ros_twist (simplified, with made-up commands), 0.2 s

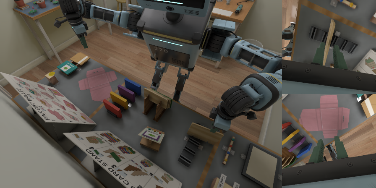R 382 -409 299, 0 0 -100, -52 -85 0, 28. L 498 352 163, 0 -1 -100, 100 0 0, 22. Base. Camera 890 211 785, -54 -29 -79, -44 90 -3

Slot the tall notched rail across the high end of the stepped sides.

right_twist: {linear: {x: 0.000, y: 0.000, z: 0.000}, angular: {x: 0.00, y: 0.00, z: 0.00}}
right_gripper: {position: 0.028}
left_twist: {linear: {x: 0.002, y: -0.004, z: -0.050}, angular: {x: 0.04, y: 0.01, z: 0.00}}
left_gripper: {position: 0.022}
cmd_vel: {linear: {x: 0.000, y: 0.000}, angular: {z: 0.00}}
